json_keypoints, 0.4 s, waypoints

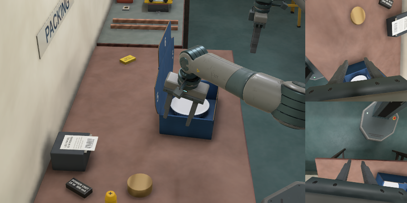R 394 -278 162, 8 0 -100, -2 100 0, 40. L 620 308 169, 20 -23 -95, 97 -6 22, 65. Base. Camera 438 1560 1041, 17 -82 -54, -98 -21 0
{"right": {"points": [384.8, -277.8, 281.3, 395.0, -307.8, 161.7, 393.9, -248.0, 161.6]}, "left": {"points": [595.8, 335.1, 283.1, 661.5, 305.4, 178.2, 578.9, 310.6, 159.4]}, "base": [0.0, 0.0, 0.000]}

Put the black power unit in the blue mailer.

{"right": {"points": [385.1, -278.3, 280.9, 395.3, -308.4, 161.4, 394.2, -248.5, 161.2]}, "left": {"points": [607.2, 372.3, 282.7, 672.4, 352.7, 175.2, 589.4, 343.4, 160.1]}, "base": [0.1, -0.1, -0.001]}
